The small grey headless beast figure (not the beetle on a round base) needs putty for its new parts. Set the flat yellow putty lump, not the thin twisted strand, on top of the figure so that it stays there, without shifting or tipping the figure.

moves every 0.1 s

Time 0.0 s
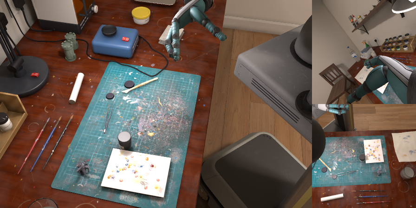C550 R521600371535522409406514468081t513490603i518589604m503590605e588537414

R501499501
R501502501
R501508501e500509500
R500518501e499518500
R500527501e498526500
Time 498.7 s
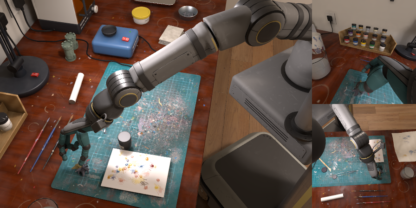C550 R451661342487581443408512538019t513517604i513562605m505536562e553596387

R500509501488506494500
R499510500490499492500
R498510501492494491500
R498509501493492491500
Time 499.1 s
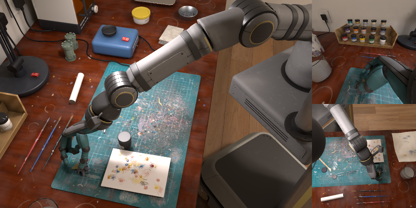C550 R451664342491574434411524539019t513517604i513562605m505536562e550600390

R498508501493491491500
R498507501493491491500
R499505501
R500504502
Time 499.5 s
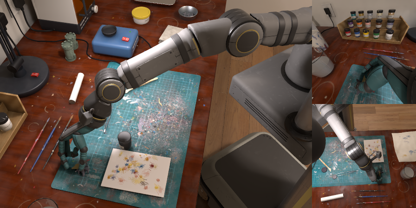C550 R450666341504570429411535529019t513517604i513562605m505536562e546611393

hold
hold
hold
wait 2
R501500500499500499500
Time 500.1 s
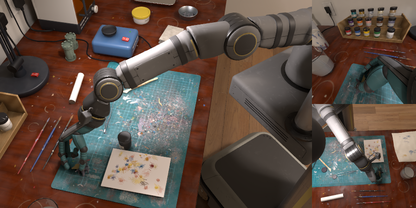C550 R450667341506569428411536527019t513517604i513562605m505536562e546612394

R501501500
hold
R501501501499500499500
R501501501
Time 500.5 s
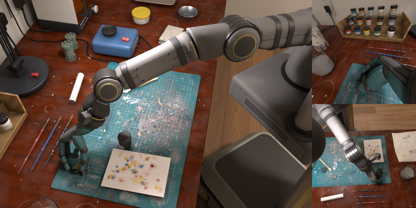C550 R450668341506569427411537527019t513517604i513562605m505536562e546614394

R501501501499501499500
R501501501499501499500
R501501501
hold
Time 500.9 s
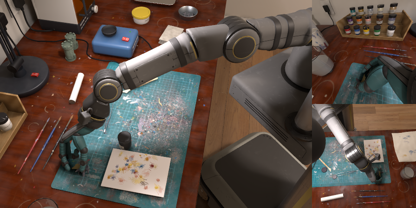C550 R451668341506568427412538527019t513517604i513562605m505536562e546614394

hold
hold
R502499501499502499500t500502500i500498500
R503499501499505498500t500503500i500497500
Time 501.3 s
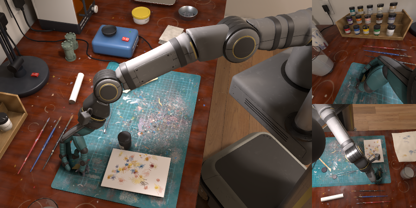C550 R451668341506567426412539528018t513518604i513561605m505536562e546614394

R503499501498507498500t500509499i500492499m500500498
R503499502498508498500t501515496i501486496m500500497
R503500502498508498500t501517495i502484495
R502500503498508498500t499494501i499505501m500500502
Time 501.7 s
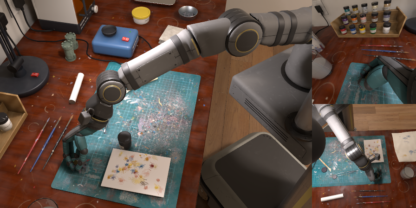C550 R451668341501566425416542535000t514533601i515546602m505536560e547610394

R502500502m500500502
Rt499488503
R501499501m500500501
hold
hold
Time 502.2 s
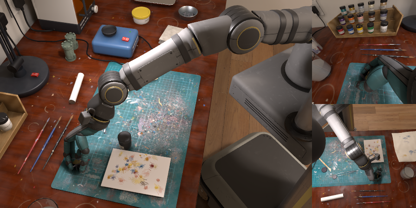C550 R451668342499565424418543537015t513520604i513558605m505536563e547608394

hold
R500497501t500497500i500503500
R500496500501501500500t500492500i500509500
R500494499503504503500t500492500
R501491498506507506500
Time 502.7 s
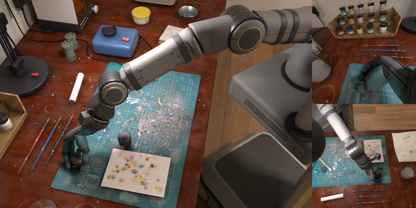C550 R451668341497566425418541540026t513513604i513566605m505536563e547607393

R502488497508509508500
R502486498510509509500
R501484500511504508500
R501484501513498507500
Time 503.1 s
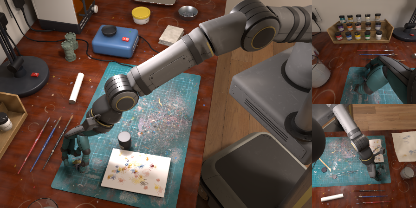C550 R451664341485573433418529549028t513511604i513567605m505536563e551600387

R500486502515493506500
R501488503516490506500
R501490505515488507500
R502492507515487508500
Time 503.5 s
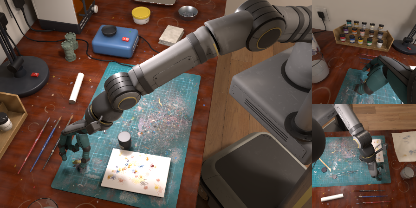C550 R451661342487582445412515544028t513511604i513567605m505536563e553598385

R502493508515487509500
R502495508514487510500
R502496508512484507500
R501497509510481503500
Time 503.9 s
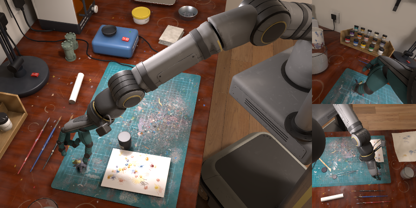C550 R452660345487589455405501531028t513511604i513567605m505536563e554594385

R500498508509479500500
R499498507508478499500
R499498505508478499500
R499498504508479499500
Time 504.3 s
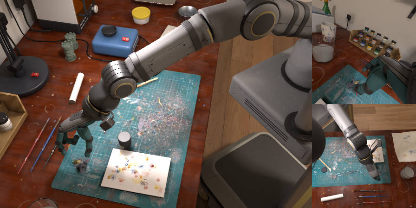C550 R452659346497593462400500508028t513511604i513567605m505536563e551596392

R499498503506485500500
hold
hold
hold
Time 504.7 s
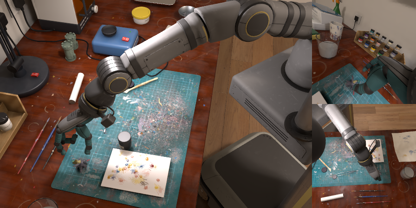C550 R452659347501594466400500497028t513511604i513567605m505536563e549599394

hold
hold
R501499502498506500500t500506500i500495500
R502499503496513500500i500490500
R503499503495519500500i500495500
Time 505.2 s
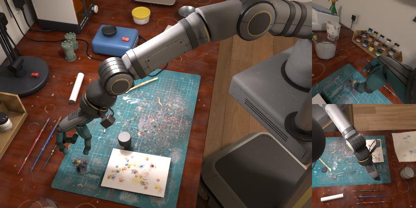C550 R452659347498593464400500505020t513516604i513561605m505536563e550598393

R503500503494522501500t500504500i500496500
R503500503494523501500t500504500i500497500
R503499503494522501500
R502499503493520498500t501500500i500499500
